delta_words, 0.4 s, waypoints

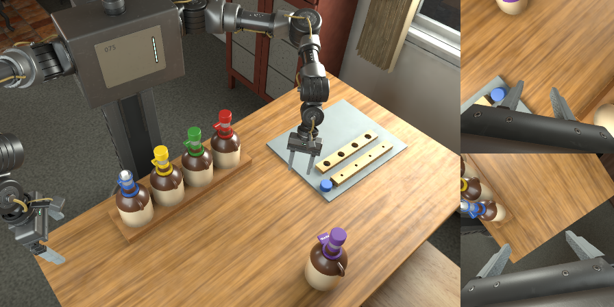R -405 844 464, 24 97 7, 28 0 -96, 110. L 241 1083 859, -11 93 -36, -96 -1 28, 53. Base. Camera 1234, 0 76 65, 100 0 0

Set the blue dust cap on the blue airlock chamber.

R down 1 tipaway 0 L right 120 down 81 away 23 tipnear 2 ccw 8 B500500500
